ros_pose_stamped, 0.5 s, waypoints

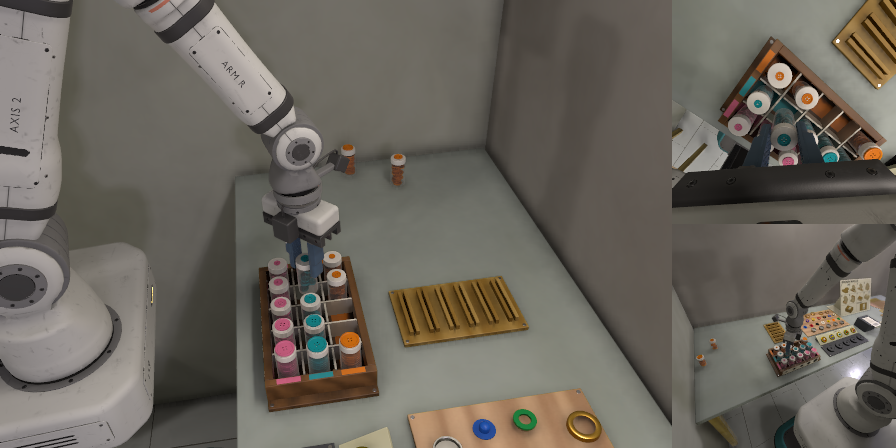R 422 60 97, 1 0 -100, 65 -76 0, 30. Base. Camera 347 -622 704, 14 78 -61, 97 -22 -5
pose: {position: {x: 0.4224, y: 0.0595, z: 0.0966}, orientation: {x: -0.939, y: -0.345, z: -0.004, w: 0.000}}
gripper: {position: 0.0300}
base: {forward: 0.0000, left: 0.0000, turn_left: 0.000}

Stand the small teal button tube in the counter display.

pose: {position: {x: 0.4217, y: 0.0593, z: 0.0612}, orientation: {x: -0.939, y: -0.344, z: -0.005, w: 0.001}}
gripper: {position: 0.0251}
